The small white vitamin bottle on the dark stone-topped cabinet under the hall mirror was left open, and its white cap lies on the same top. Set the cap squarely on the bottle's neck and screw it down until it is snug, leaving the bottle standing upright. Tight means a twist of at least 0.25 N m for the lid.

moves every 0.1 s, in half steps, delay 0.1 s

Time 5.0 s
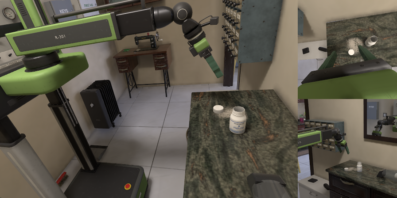C529 R558575416546589494487500401084e502517423

R500566500e504556499
R500566500e502556500
R500564500e500556500
R500564500e502556500
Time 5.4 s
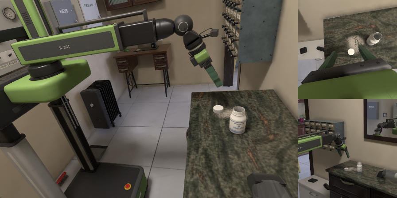C529 R558583416546589494487500401084e502524423

R500564500e502556500
R500564500e502556500
R500564500e502556500
R500564500e502556500
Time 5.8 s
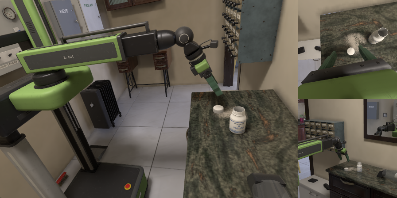C529 R558593416546589494487500401084e502534423

R500564500e502556500
R500560500e500556500
R500554500e494556501
R500542500e494546500
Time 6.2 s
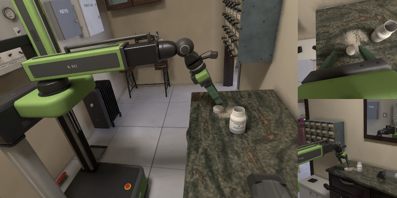C529 R558603416546588494487500401084e502544423

R500528500e496532501
R500514500
hold
hold
